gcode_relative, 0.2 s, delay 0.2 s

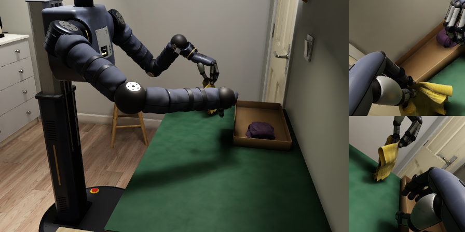R 598 -24 893, 3 50 -87, 5 86 50, 30, tips 15 24 124, 21 69 125, 4 69 125, -13 70 121, -27 72 109. L 538 150 953, 28 -5 -96, -95 16 -29, 0, tips 15 -36 126, 23 -51 126, 4 -51 126, -13 -47 121, -28 -49 110. Base. Camera 605 -1211 1360, -15 91 -39, 99 17 1

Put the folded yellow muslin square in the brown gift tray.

T2 G91 G1 X16.4 Y-1.7 Z-14.9 A0.1 B1.1 C0.0 S0.0
